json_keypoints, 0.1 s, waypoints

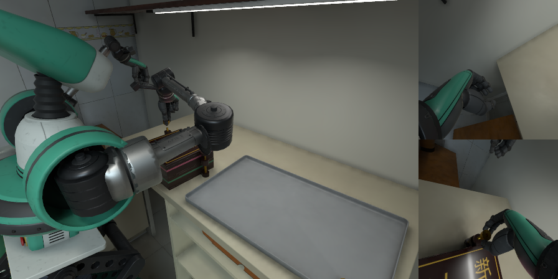R 476 160 150, -1 0 -100, 61 79 -1, 18, tips 15 30 124, 24 64 126, 6 62 125, -10 43 56, -22 42 51. L 530 430 244, 1 0 -100, -98 -18 -1, 18, tips 15 -30 124, 21 -63 125, 4 -63 125, -12 -64 121, -28 -65 109. Base. Camera -15 -643 529, 60 66 -46, 73 -68 -3
{"right": {"points": [477.4, 160.2, 269.8, 464.3, 144.7, 150.0, 487.6, 175.1, 149.6], "thumb": [14.5, 29.7, 124.2], "index": [24.3, 63.7, 125.7], "middle": [6.0, 62.3, 124.8], "ring": [-10.4, 42.6, 55.8], "little": [-22.1, 42.1, 50.9]}, "left": {"points": [529.4, 430.3, 364.2, 511.6, 426.8, 244.1, 549.2, 433.5, 244.4], "thumb": [15.2, -30.0, 124.4], "index": [21.4, -63.1, 125.3], "middle": [4.0, -63.3, 125.2], "ring": [-12.2, -63.9, 121.4], "little": [-27.6, -65.3, 109.3]}, "base": [0.0, 0.0, 0.000]}

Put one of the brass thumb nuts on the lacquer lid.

{"right": {"points": [477.7, 159.6, 269.4, 469.5, 150.2, 149.4, 484.0, 169.1, 149.3], "thumb": [17.0, 50.7, 117.0], "index": [21.7, 52.4, 121.3], "middle": [5.3, 53.4, 120.8], "ring": [-9.7, 42.0, 56.0], "little": [-21.7, 42.1, 50.8]}, "left": {"points": [529.4, 430.4, 365.3, 511.4, 426.5, 245.2, 549.1, 433.0, 245.4], "thumb": [15.0, -29.2, 124.0], "index": [21.4, -62.9, 125.2], "middle": [3.1, -64.2, 125.1], "ring": [-12.1, -63.3, 121.4], "little": [-27.6, -65.0, 109.3]}, "base": [0.0, 0.1, 0.000]}
